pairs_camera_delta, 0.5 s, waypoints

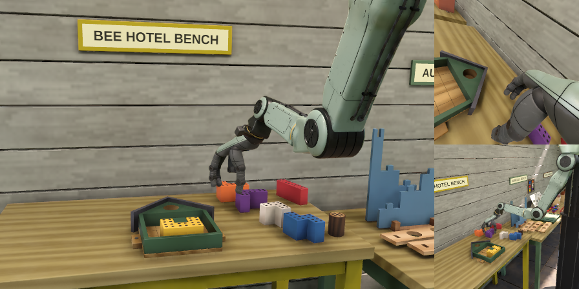R 31 119 1300, -8 99 11, -65 -14 75, 80, tips 19 7 149, 31 106 150, 8 106 150, -13 48 79. Base. Camera 460, 2 -98 -18

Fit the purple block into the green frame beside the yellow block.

position x=+55 y=+4 z=+106 rotation rx=-3.8 ry=+28.0 rz=+13.1 grip=+1 thumb thumb_x=+0 thumb_y=+1 thumb_z=+0 index index_x=+0 index_y=+1 index_z=+0 middle middle_x=+0 middle_y=+0 middle_z=+0 ring ring_x=+0 ring_y=+0 ring_z=+0
